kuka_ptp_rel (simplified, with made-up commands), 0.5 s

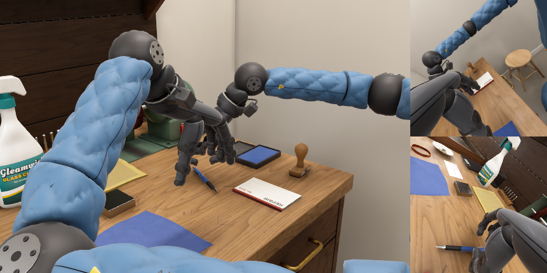R joints 95 30 -78 79 -103 61 -171, 676 -110 44, 0 0 -100, 77 64 0, 13, tips 18 26 107, 26 67 109, 6 44 75, -13 40 67. L joints 93 28 -58 94 101 -84 -24, 519 52 145, 0 -2 -100, 1 100 -2, 92, tips 16 7 124, 29 -101 124, 6 -101 124, -17 -101 121. Torso joints 243. Camera 108 478 424, 65 -68 -36, -73 -69 -2

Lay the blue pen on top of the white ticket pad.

R: PTP_REL {A1 -1.97, A2 0.11, A3 -0.72, A4 0.00, A5 -1.30, A6 -2.05, A7 0.00}
R: GRIP(13.5)
L: GRIP(91.6)
